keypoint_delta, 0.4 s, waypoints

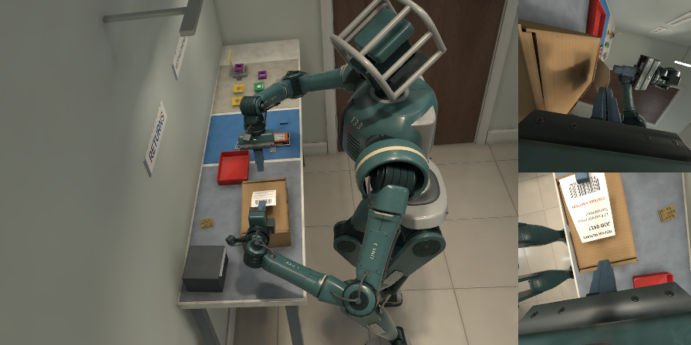R -149 1139 1180, 0 94 -34, -100 0 0, 0. L -145 1151 1023, 8 17 98, 0 -99 17, 0. Base. Camera 1285, -9 70 71, 99 13 0

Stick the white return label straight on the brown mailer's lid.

R500505490 L498508501500507498500498499 B500500500
